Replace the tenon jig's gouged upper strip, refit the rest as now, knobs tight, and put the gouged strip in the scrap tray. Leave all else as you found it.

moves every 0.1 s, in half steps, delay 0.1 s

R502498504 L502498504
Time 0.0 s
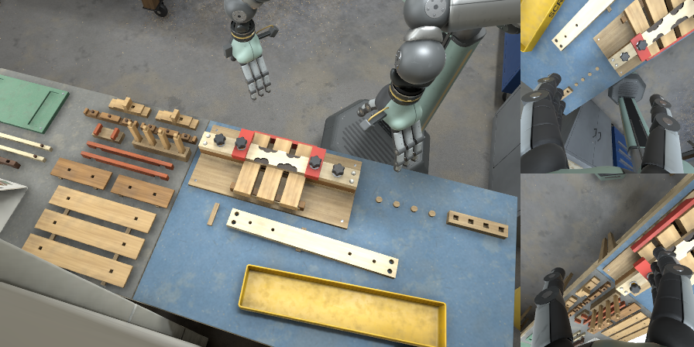C564 R486718435499600501553501415126t500425645i523574647m500574647r477574647e524634501 L563685363500600500448500585126t500576645i523426647m500426647r477426647e636611384

R502494504 L502494504
R502482504e501490493 L502482504e492486500
R502468504e500472494 L502466504e492468500
R502454504e503460494 L502452504e492456500
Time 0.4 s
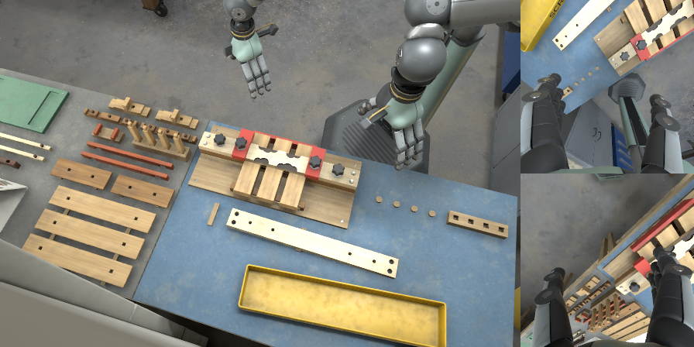C564 R486715435499600501553501415126t500425645i523574647m500574647r477574647e524633501 L563683363500600500448500585126t500576645i523426647m500426647r477426647e636609384

R503446505e505458491 L502446504e490454505
R502448504e505460491 L500448503e490456505
R500454503e504462493 L500454503e489458503
R500456503e502464491 L500456503e490460502
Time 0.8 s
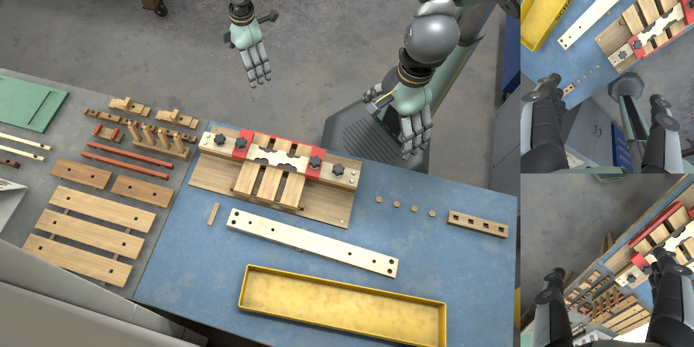C564 R486704435499600501553501415126t500425645i523574647m500574647r477574647e524623501 L563672363500600500448500585126t500576645i523426647m500426647r477426647e636599384

R502458504e501464493 L500456503e492460500
R502458504e501464493 L502456504e493460499
R502460504e501464493 L502458504e493460499
R502464504e500466494 L502464504e493462496
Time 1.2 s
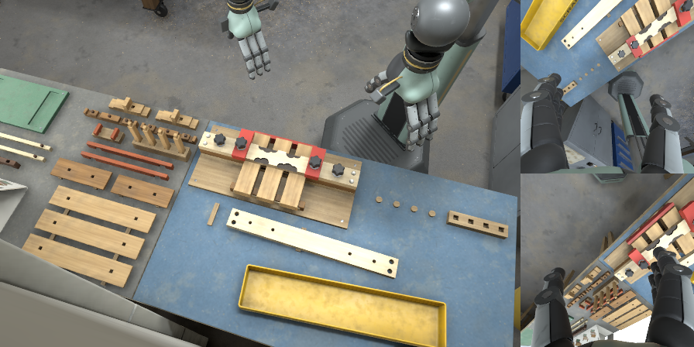C564 R486695435499600501553501415126t500425645i523574647m500574647r477574647e524614501 L563663363500600500448500585126t500576645i523426647m500426647r477426647e636590384

R503478505e498478496 L502480504e494476495
R502492504
hold
hold
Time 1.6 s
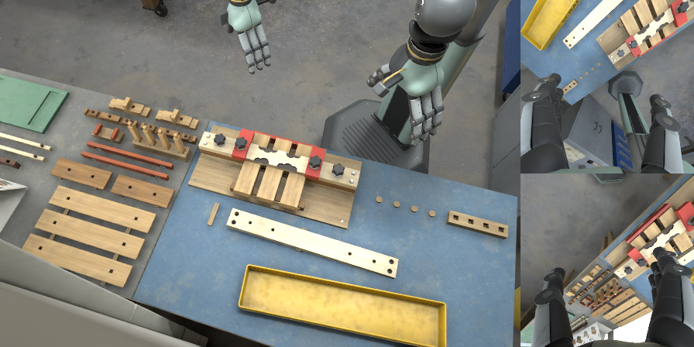C564 R486692435499600501553501415126t500425645i523574647m500574647r477574647e524608501 L563659363500600500448500585126t500576645i523426647m500426647r477426647e636584383

hold
hold
B501499501
B505496506
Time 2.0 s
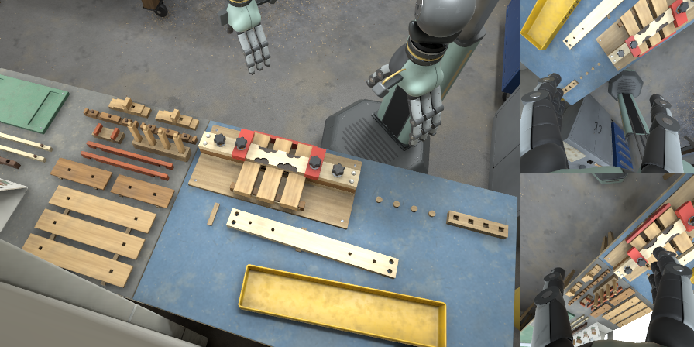C564 R486692435499600501553501415126t500425645i523574647m500574647r477574647e524608501 L563659363500600500448500585126t500576645i523426647m500426647r477426647e636584383

B512492514
B519488522
B525484529
B531480536
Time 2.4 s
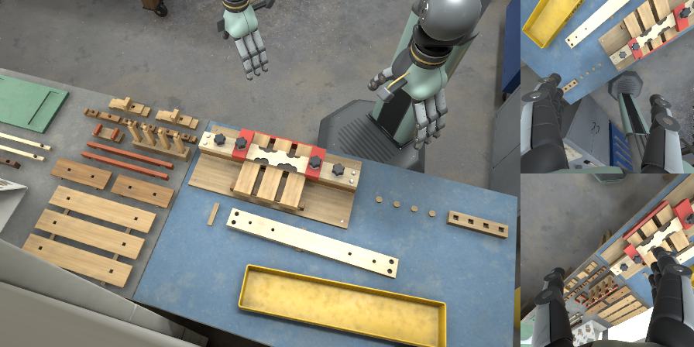C564 R483691428499600500557501418126t500425645i523574647m500574647r477574647e519608496 L564659360500600500444500583126t500576645i523426647m500426647r477426647e635584384

B537476542
B541474547
L502496504 B545472552
B548470556
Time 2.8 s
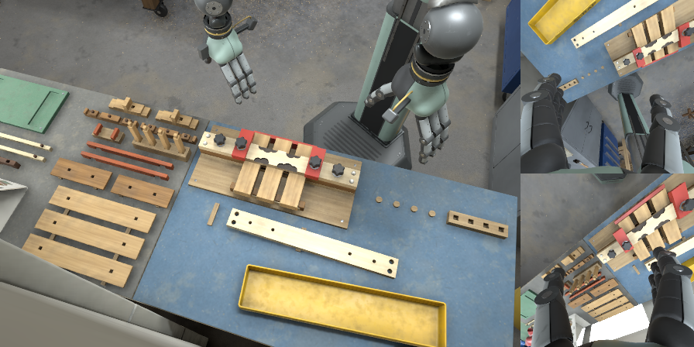C564 R474692408499600500567501426126t500425645i523574647m500574647r477574647e502608482 L563659351500600500433500574126t500576645i523426647m500426647r477426647e631584385

B551468559
B553467561
B553467561
B552468560
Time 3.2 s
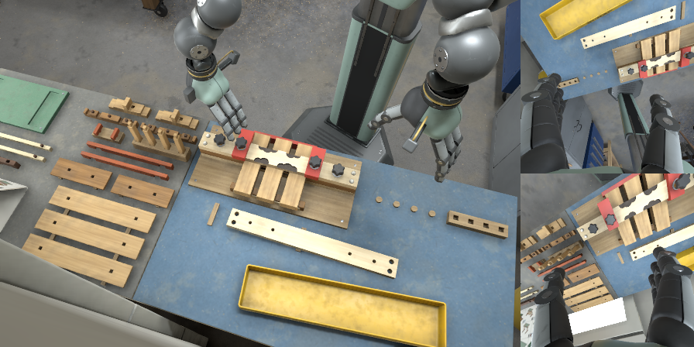C564 R467692380499600500579501439126t500425645i523574647m500574647r477574647e482608458 L565659340500600500421500561126t500576645i523426647m500426647r477426647e627584385

B552468560
B550470558
B547471554
B543473550
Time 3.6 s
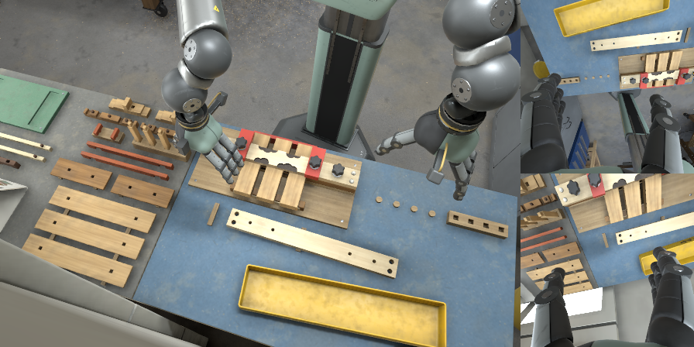C564 R466692351499600500589501454126t500425645i523574647m500574647r477574647e467608430 L570659329500600500411500546126t500576645i523426647m500426647r477426647e622584385

B539475546
B534478539
B529481533
B522486526
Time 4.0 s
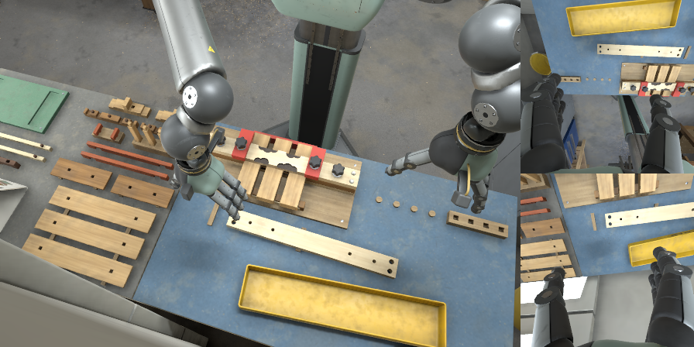C564 R468692330499600500594501466126t500425645i523574647m500574647r477574647e458608407 L574659321500600500406500534126t500576645i523426647m500426647r477426647e619584384

B515490519
B509494511
hold
hold
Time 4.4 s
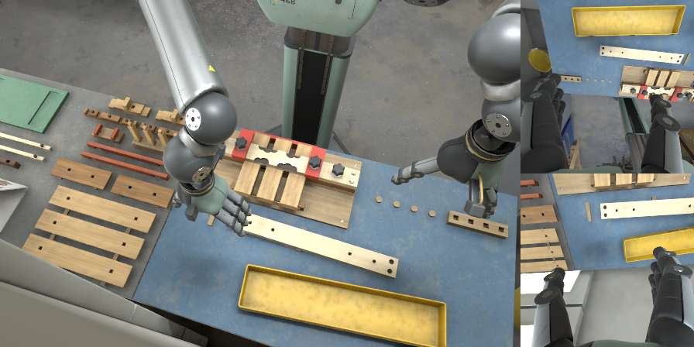C564 R470692322499600500596501471126t500425645i523574647m500574647r477574647e455608397 L576659319500600500404500529126t500576645i523426647m500426647r477426647e618584383

hold
hold
hold
hold
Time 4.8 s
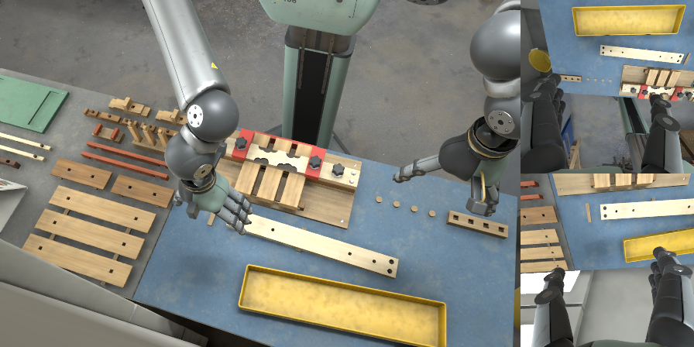C564 R471691322499600500596501471126t500425645i523574647m500574647r477574647e456608397 L576659319500600500404500530126t500576645i523426647m500426647r477426647e617584383

hold
hold
hold
hold
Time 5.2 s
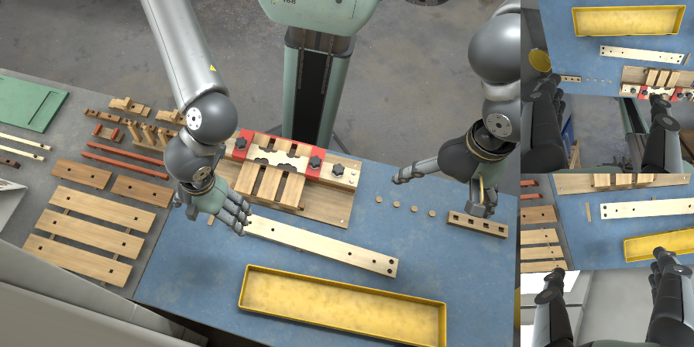C564 R470692322499600500596501471126t500425645i523574647m500574647r477574647e456608397 L576659319500600500404500530126t500576645i523426647m500426647r477426647e617584383

L500498503
L504496501500498500500
L513494501497496500500
L521492503496496502500
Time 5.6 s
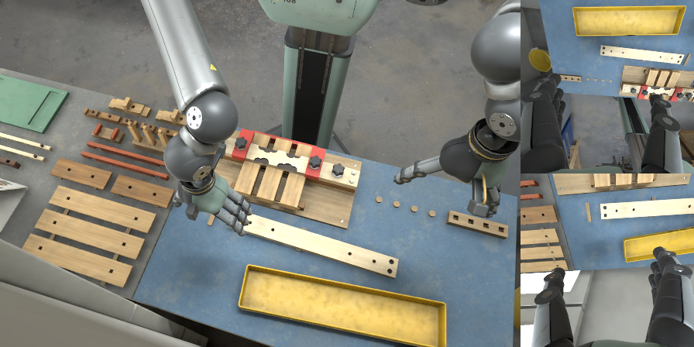C564 R470692322499600500596501471126t500425645i523574647m500574647r477574647e456608397 L577659319500600500404500529126t500576645i523426647m500426647r477426647e617584383

L529490504496494502500
L536488502495492503500e518496516
L541486502495492503500
L546486503493490505500
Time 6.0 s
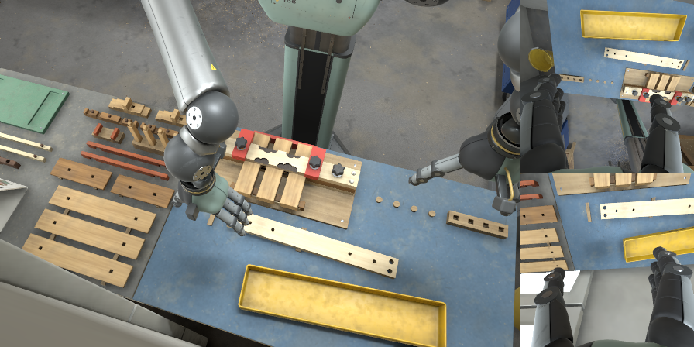C564 R470692322499600500596501471126t500425645i523574647m500574647r477574647e456608397 L584657318498600497403499524126t500576645i523426647m500426647r477426647e623584386

L550488504493488505500e535504523
L553490507492488506500e537502528
L556492510493488507500e543506530
L560496511492486509500e547512531
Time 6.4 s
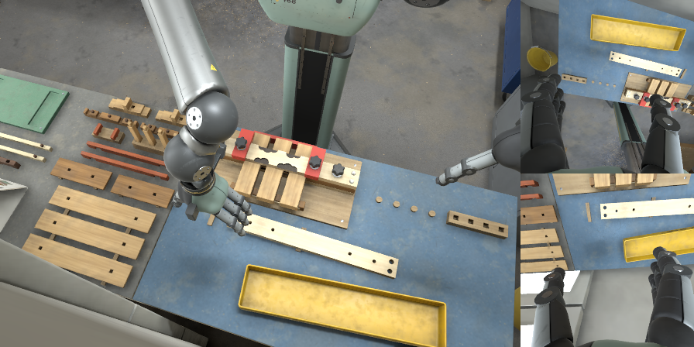C564 R470692322499600500596501471126t500425645i523574647m500574647r477574647e456608397 L596655318494599491401496516126t500576645i523426647m500426647r477426647e632584393

L560500514494484510500e550518534
L559506515495484512500e550524534
L556514515494484513500e552528535
L553522518495484514500e553536537
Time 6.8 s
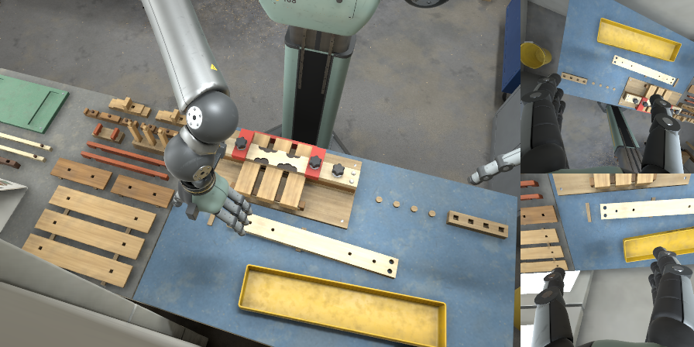C564 R470692322499600500596501471126t500425645i523574647m500574647r477574647e456608397 L609656320487598485401487504126t500576645i523426647m500426647r477426647e644588401

L548528521497484516500e553542534
L542536522498484517500e551548530
L534546522501482520500e550556528
L523556523503482521500e545562524
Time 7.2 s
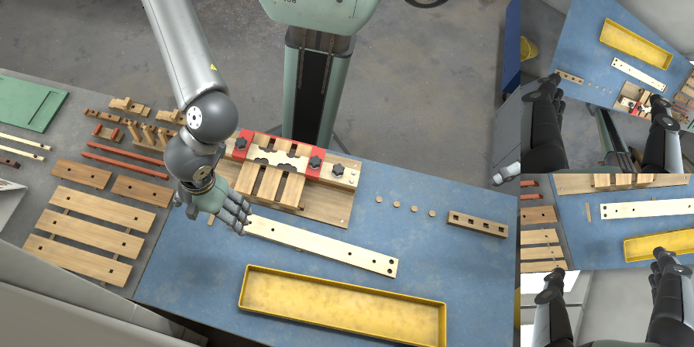C564 R470692322499600500596501471126t500425645i523574647m500574647r477574647e456608397 L619663324476595481404474492126t500576645i523426647m500426647r477426647e656598410

L510564522504484522500e542570519
L494568522506486524500e536574511
L477572520508488524500e531580501
L460574518510490525500e525580496
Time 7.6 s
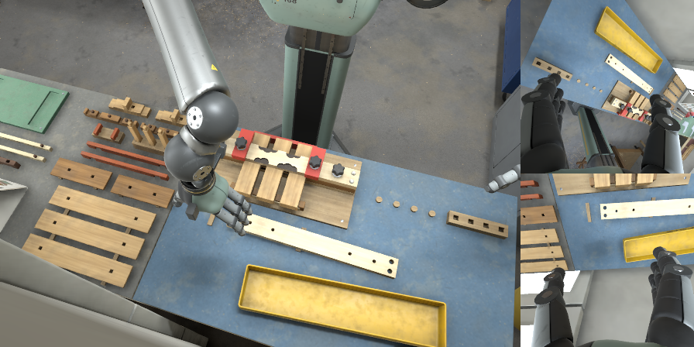C564 R470692322499600500596501471126t500425645i523574647m500574647r477574647e456608397 L620678328462590481411458480126t500576645i523426647m500426647r477426647e666614415

L440572516510494525500e516582485
L422568516510498525500e507586474
L405562517511502523500e499584465
L391552518511506521500e492582455
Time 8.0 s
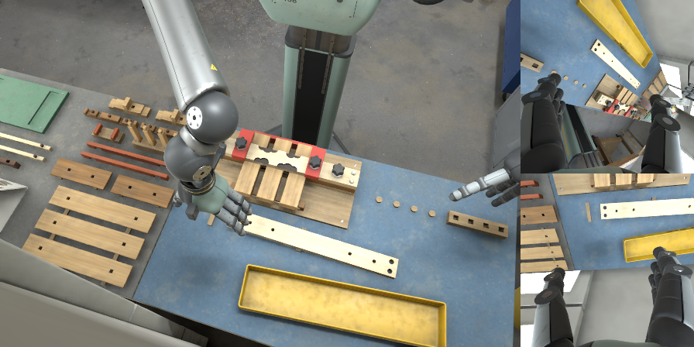C564 R470692322499600500596501471126t500425645i523574647m500574647r477574647e456608397 L606693331446583486422444473126t500576645i523426647m500426647r477426647e670632413

L377546521511510521500e484584448
L367536526510512519500e478576440
L361524529508516515500e467560435
L358514536508520512500e458548427
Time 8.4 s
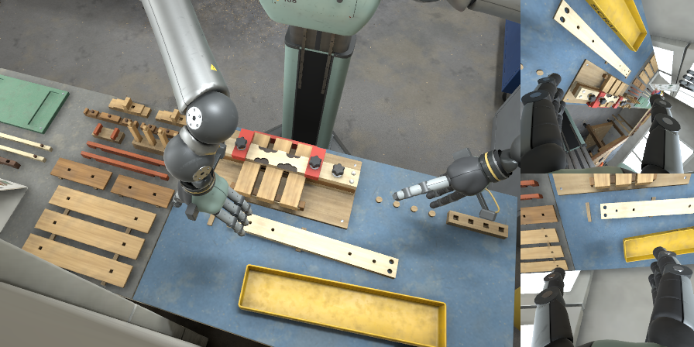C564 R470692322499600500596501471126t500425645i523574647m500574647r477574647e455608397 L579703336433575498428436473126t500576645i523426647m500426647r477426647e667648403

L357506544508522509500e449538422
L363502552505522507500e446526425
L370498558503524503500e440514425
L382498563503524500500e435500423
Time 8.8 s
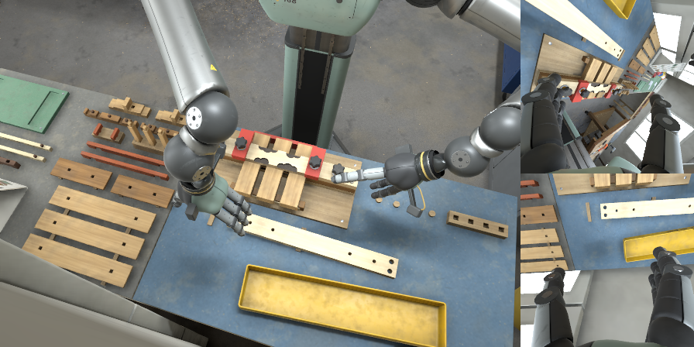C564 R470692322499600500596501471126t500425645i523574647m500574647r477574647e456608397 L548705345430570513429432482126t500576645i523426647m500426647r477426647e657656387

L393498568501524496500e434488430
L405498571498524493500e431476433
L420500571495524490500e432470442
L435504570494522486500e429456445
